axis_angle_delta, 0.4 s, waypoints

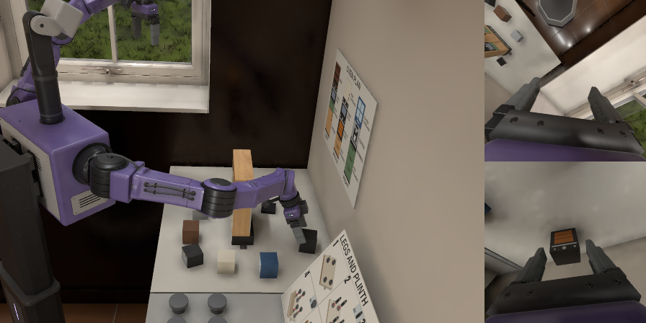R 604 -521 65, 22 -32 -92, 82 58 0, 76. L 526 201 565, 0 0 -100, 0 100 0, 94. Base. Camera -461 -1190 1069, 64 57 -51, 69 -72 5

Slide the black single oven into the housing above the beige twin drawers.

right position: -0.1 0.0 -1.9; rotation: -0.18 -0.97 0.18 0.1
left position: 0.0 0.0 0.0
base: 0.0 0.0 0.0
